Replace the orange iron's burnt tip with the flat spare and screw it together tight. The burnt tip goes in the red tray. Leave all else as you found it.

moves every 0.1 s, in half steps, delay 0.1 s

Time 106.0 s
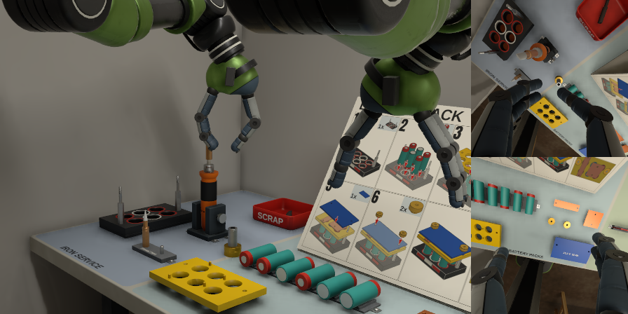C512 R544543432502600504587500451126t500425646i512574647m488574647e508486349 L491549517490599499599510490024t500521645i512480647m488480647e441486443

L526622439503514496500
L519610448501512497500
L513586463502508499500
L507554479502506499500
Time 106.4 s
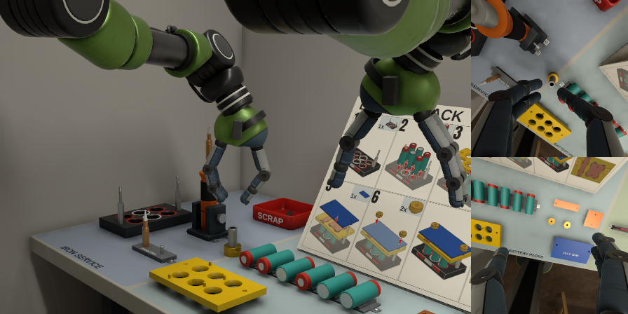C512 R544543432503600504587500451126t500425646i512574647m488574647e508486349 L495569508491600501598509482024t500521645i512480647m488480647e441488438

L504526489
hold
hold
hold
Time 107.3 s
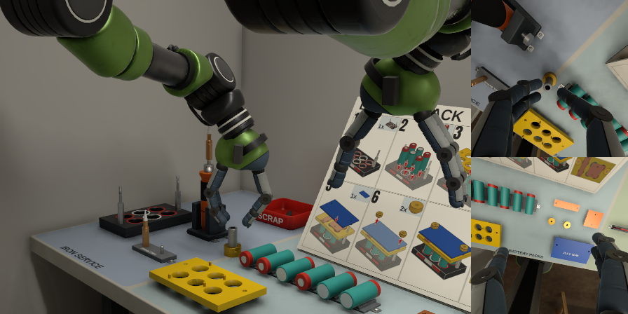C512 R544543432502600504587500451126t500425646i512574647m488574647e508486349 L496577506492600502598508481024t500521645i512480647m488480647e442488439

L499532498
L499520498
hold
hold
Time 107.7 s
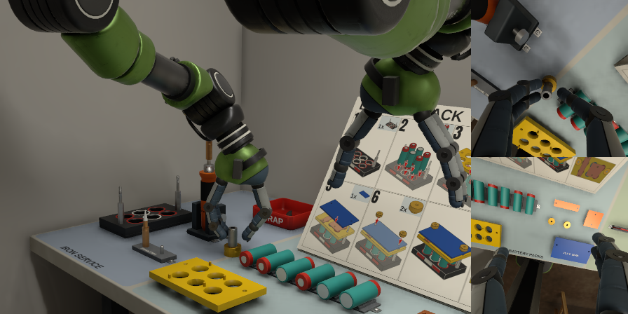C512 R544543432502600504587500451126t500425646i512574647m488574647e508486349 L496583506492600502598508481024t500521645i512480647m488480647e444486442

hold
Lt500497501i500505500m500505500
Lt500496501i500506500m500506500
Lt500496500
Lt500494500i500506500m500506500
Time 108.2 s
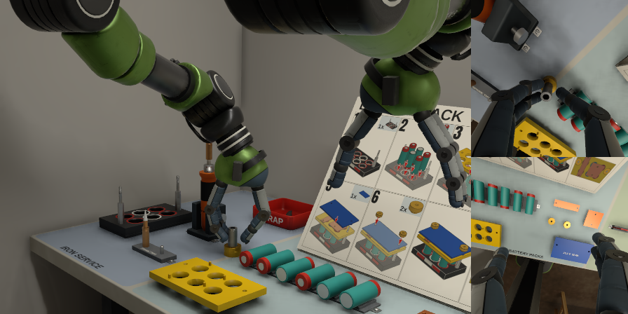C512 R544543432502600504587500451126t500425646i512574647m488574647e508486349 L496583506492600502598508481017t500518646i512484647m488484647e444486442

Lt500494500i500506500m500506500
Li500506500m500506500
Lt500497500i500506500m500506500
Lt500496498i500503498m500503498
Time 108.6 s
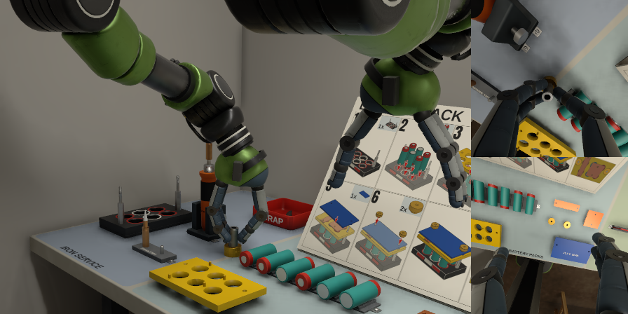C512 R544543432502600504587500451126t500425646i512574647m488574647e508486349 L496583506492600502598508481008t500514646i512489648m488489647e444486442

Lt500493496i500505497m500504497
Lt500490495i500506496m500506496
L501496497
L501484497t500492497
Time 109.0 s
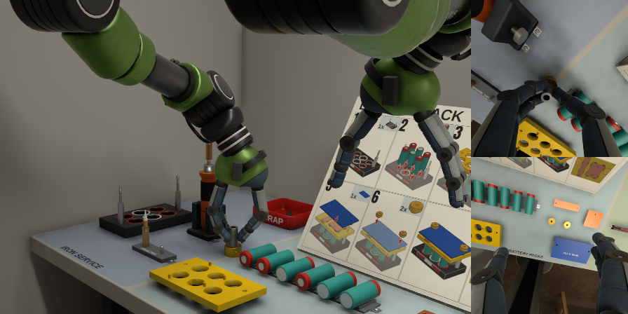C512 R544543432502600504587500451126t500425646i512574647m488574647e508486349 L496583506492600502598508481005t500512645i512490646m488489646e444486442

L499468498
L494444505500498500500
L489422514500496500500
L486398527500492500500
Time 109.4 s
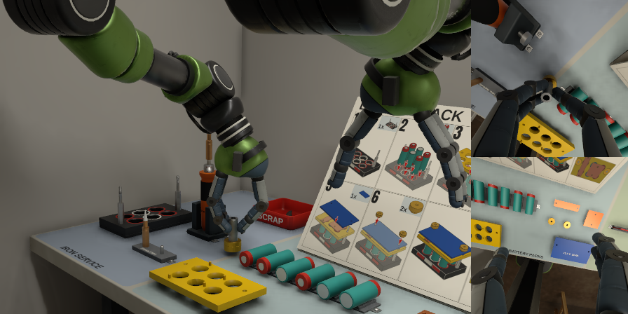C512 R544543432502600504587500451126t500425646i512574647m488574647e508486349 L496578506492600502598508481005t500511645i512490646m488489646e443487440

L485382534500492500500
L482372540500490500500
L481370543501490502500
L479370544501490502500
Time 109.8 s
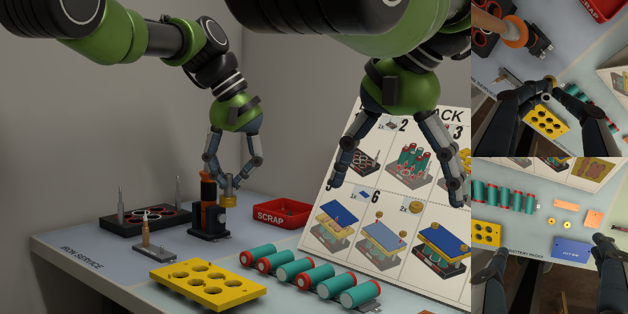C512 R544543432502600504587500451126t500425646i512574647m488574647e508486349 L493558512492600501599508486005t500511645i512490646m488489646e440488438

L479370544501490502500
L476372547500490500500
L476374547498490501500
L474378553498490501500
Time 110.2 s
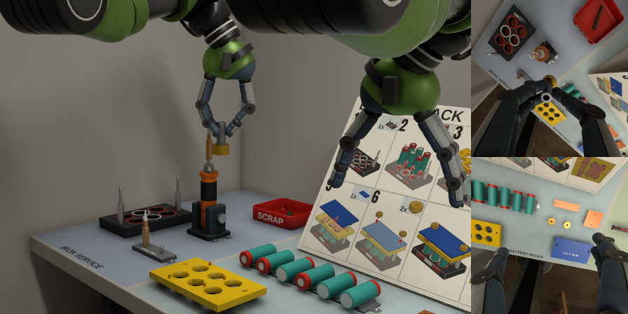C512 R544543432502600504587500451126t500425646i512574647m488574647e508486349 L490540519492600501599508491005t500511645i512490646m488489646e440487442

L475392554498492501500
L475432550500492500500
L480478541500494500500
L485516525501494502500
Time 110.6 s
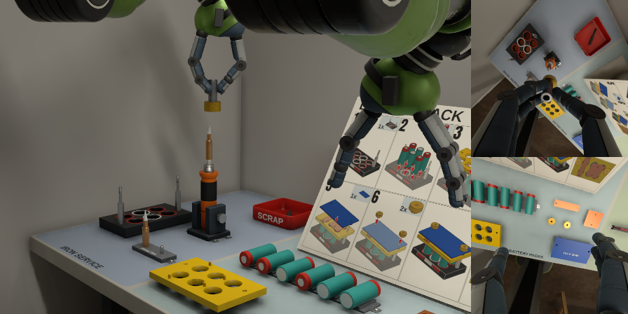C512 R544543432502600504587500451126t500425646i512574647m488574647e508486349 L486522529492600500600508496005t500511645i512490646m488489646e441483451

L493532512
L499526503
L499514498
hold
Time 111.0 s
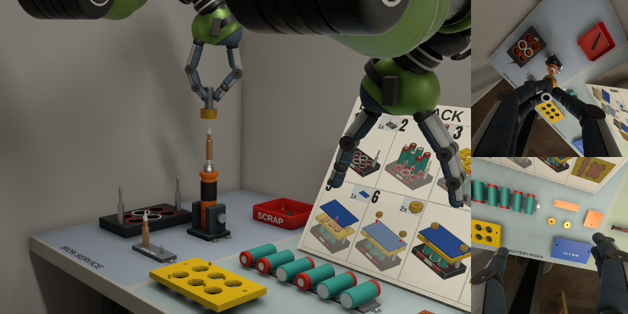C512 R544543432502600504587500451126t500425646i512574647m488574647e508486349 L484526533491600500600509499005t500511645i512490646m488489646e441482453

hold
hold
L500506496
L500516496
L500530496
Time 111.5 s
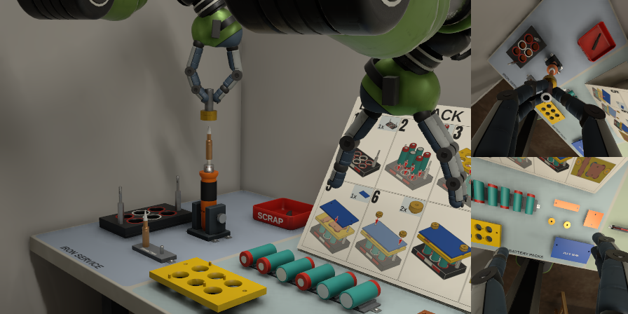C512 R544543432502600504587500451126t500425646i512574647m488574647e508486349 L484527533491600500600509499005t500511645i512490646m488489646e441482452

L500538496
L499544498
L499546498
L498548496
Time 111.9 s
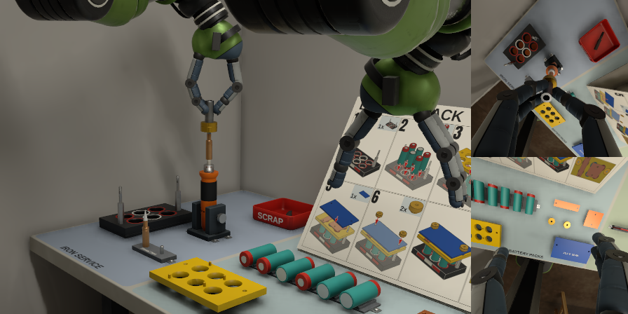C512 R544543432502600504587500451126t500425646i512574647m488574647e508486349 L484533532491600500600509499005t500511645i512490646m488489646e441483452

L500548496
L500548496
L501548497
L498542496
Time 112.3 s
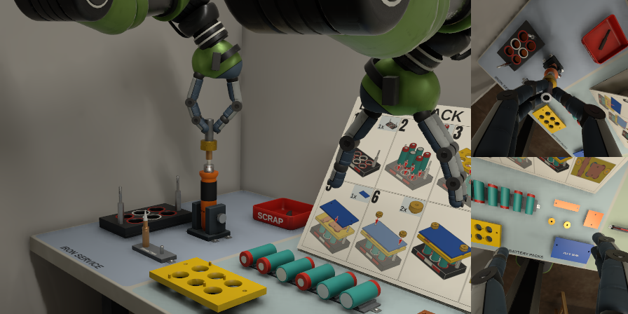C512 R544543432503600504587500451126t500425646i512574647m488574647e508486349 L484540532491600500600509499005t500511645i512490646m488489646e441483451

L498534496
L498524496
L499518498
L499510498
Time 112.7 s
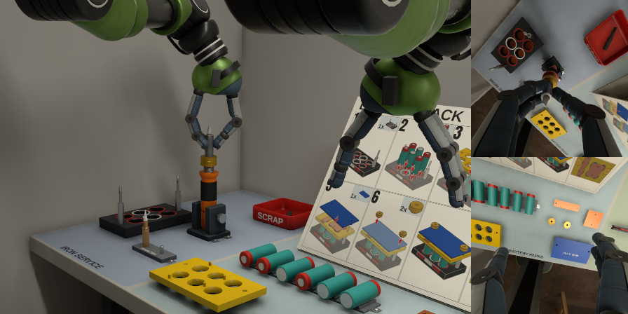C512 R544543432502600504587500451126t500425646i512574647m488574647e508486349 L484548532491600500600509499005t500511645i512490646m488489646e441483452

L499504498
hold
L500500496
hold
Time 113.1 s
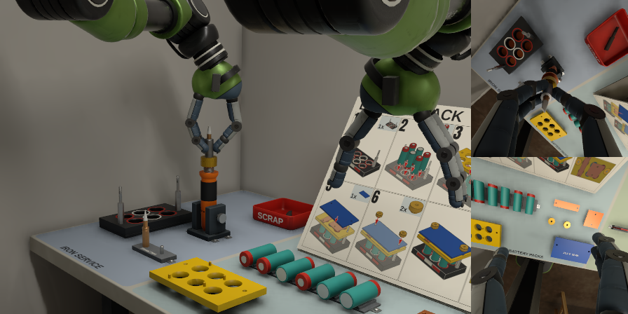C512 R544543432502600504587500451126t500425646i512574647m488574647e508486349 L484550533491600500600509499005t500511645i512490646m488489646e441483452

hold
Lt500497499i500503499m500504499
Lt500501500i500501500m500501500
Lt500502500i500499500m500498500
Lt500503500i500497500m500497500
Lt500503500i500496500m500496500
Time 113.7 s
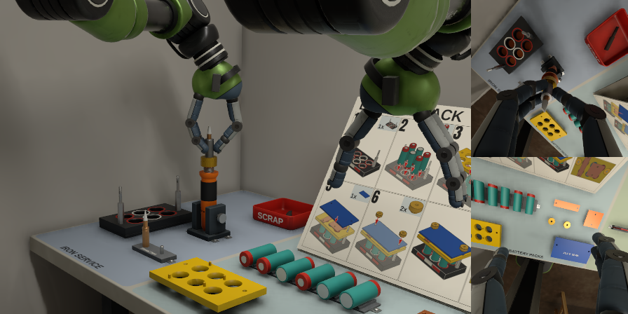C512 R544543432503600504587500451126t500425646i512574647m488574647e508486349 L484550532491600500600509499007t500513645i512490646m488489647e441483452

Lt500508500i500490500m500491500
Lt500512501i500483500m500485500
Lt500511500i500486500m500488500
Li500492500m500493500
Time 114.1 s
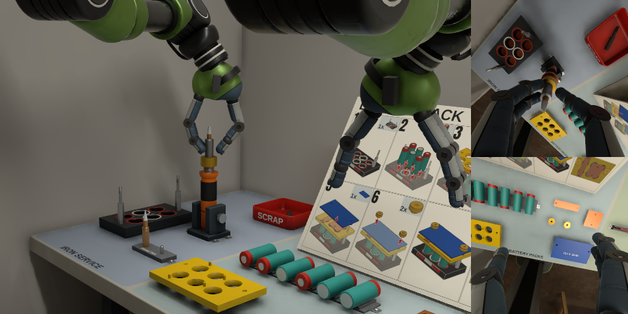C512 R544543432502600504587500451126t500425646i512574647m488574647e508486349 L484550532491600500600509499022t500520645i512481646m488481646e441483452

Li500498500
hold
L499498498
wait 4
L498504496
L498516496
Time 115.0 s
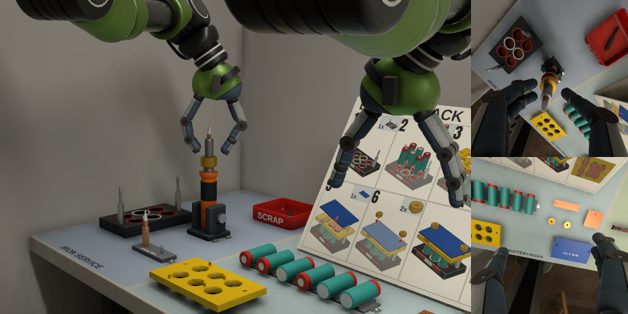C512 R544543432502600504587500451126t500425646i512574647m488574647e508486349 L484550532491600500600509499037t500527645i512473646m488474647e441483452

L496526497
L496530497
L496526497
hold
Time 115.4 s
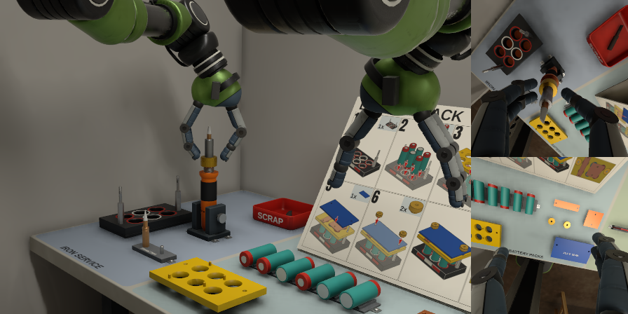C512 R544543432502600504587500451126t500425646i512574647m488574647e508486349 L484554532491600500600509499037t500527645i512473646m488474647e441482452

L499506498
hold
hold
hold
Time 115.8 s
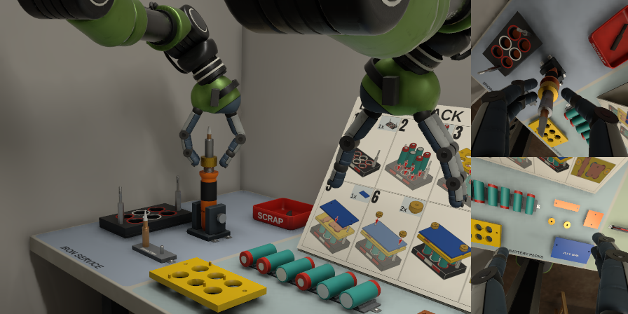C512 R544543432502600504587500451126t500425646i512574647m488574647e508486349 L484556532491600500600509499037t500527645i512473646m488474647e441482453

L499496498499500498500t500493500i500508500m500508500
Lt500497500i500503500m500503500
Lt500486496i500511497m500512497
L498496496500502500500t500496500i500505500m500505500
Lt500497501
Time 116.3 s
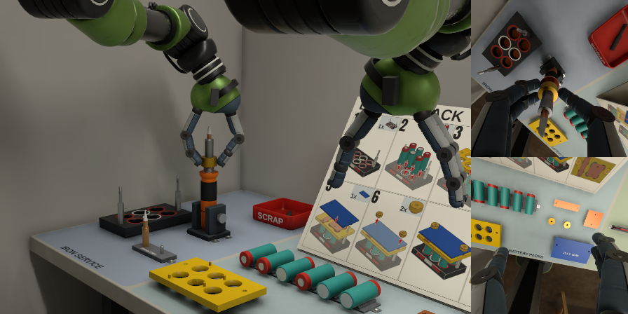C512 R544543432502600504587500451126t500425646i512574647m488574647e508486349 L484556533492600500600508499023t500520644i512480645m488480646e441482453

Lt500496499i500502500m500504499
L498498496500506500500t500481492i500513495m500515494
L498498496500516500500t500469483i500523490m500524489
L498498496500552500500t500467481i500525489m500526488
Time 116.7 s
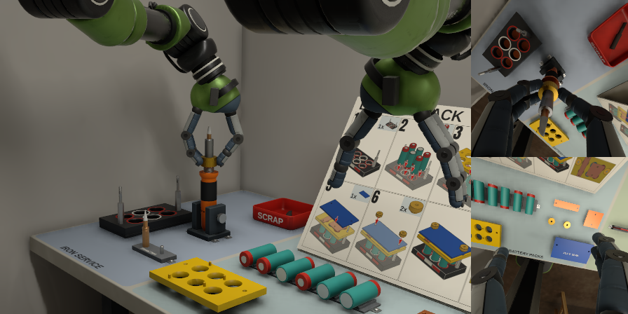C512 R544543432502600504587500451126t500425646i512574647m488574647e508486349 L484556532492600500600508497021t500520645i512481646m488481646e441482453

L498498496500590500500t500467481i500526488m500527487
L496498495500618500500t500468482
L496496495500630500500
L496498495500634500500
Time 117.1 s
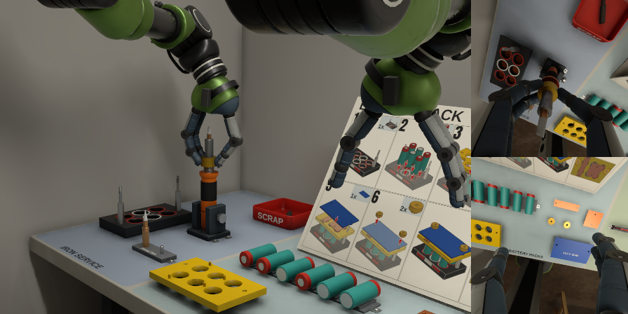C512 R544543432502600504587500451126t500425646i512574647m488574647e508486349 L484556532492600504586509449019t500518643i512482645m488482646e443479459

L496498497500636500500
L495498498498636501500
L495498498498636501500
L496498500498636501500
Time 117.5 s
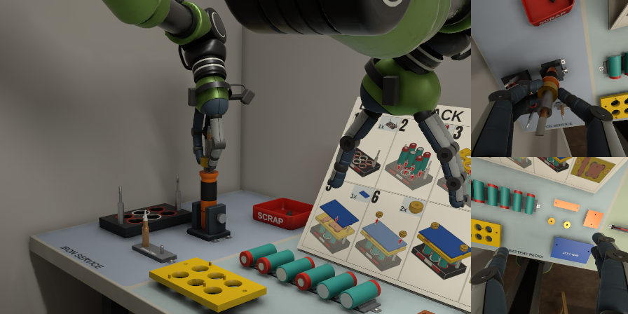C512 R544543431503600504587500451126t500425646i512574647m488574647e508486349 L483556532498600509526509404019t500518643i512482645m488482646e448471467

L496498500498636501500
L496498500500636500500
L496498502501634502500
L496498502501634502500
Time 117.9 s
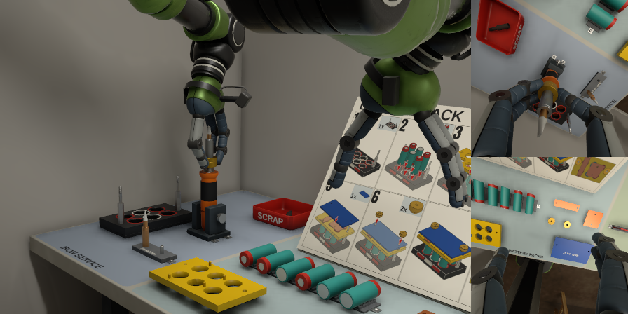C512 R544543432503600504587500451126t500425646i512574647m488574647e508486349 L483556532505600507451509414019t500518643i512482645m488482645e454466471

L497498504501636502500
L499498503501636502500
L499498503501636502500
L501498502503636501500
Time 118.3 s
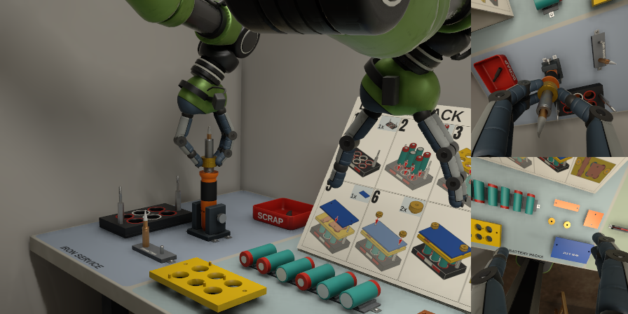C512 R544543432503600504587500451126t500425646i512574647m488574647e508486349 L483556532509600502407509464019t500518643i512482645m488482645e455470465

L501498502503636501500
L501498502503636501500
L503498501503636501500
L503498501503636501500
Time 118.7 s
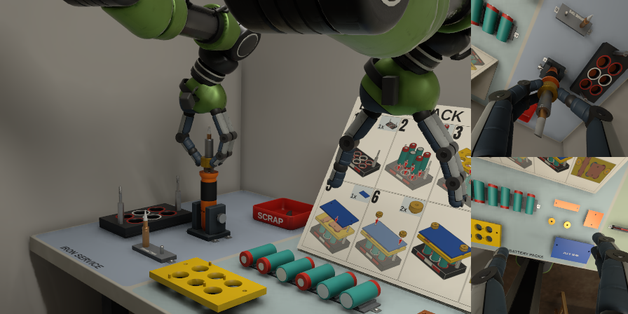C512 R544543432503600504587500451126t500425646i512574647m488574647e508486349 L482556533508600496408509539019t500518643i512482645m488482645e451478455

L504498498502636499500
L504498498502636499500
L504498498504630498500
L503498496504604498500
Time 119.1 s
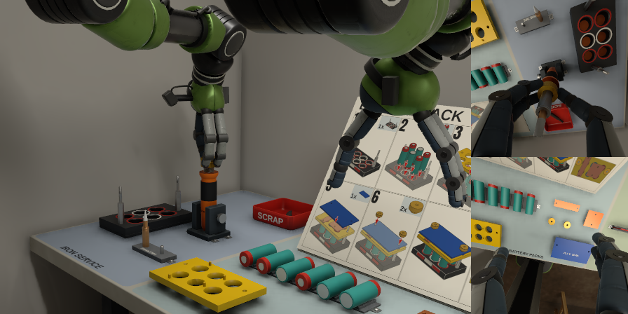C512 R544543432502600504587500451126t500425646i512574647m488574647e508486349 L483556533502600490472510596019t500518643i512482645m488482645e446484447

L501498497504574498500
L501498497502542499500
L501498497502522499500
hold
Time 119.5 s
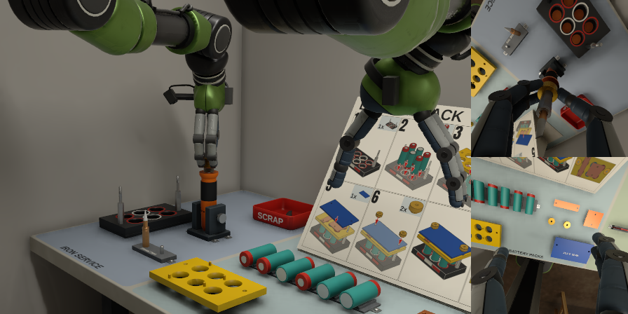C512 R544543432502600504587500451126t500425646i512574647m488574647e508486349 L483556533499600492514509599019t500518643i512482645m488482645e442486444

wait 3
Lt500483493i500514495m500514495
L498496496500498500500t500499500i500501500m500501500
L498496496500492500500t500501500i500499500m500499500
L498498496500480500500t500502500i500498500m500498500
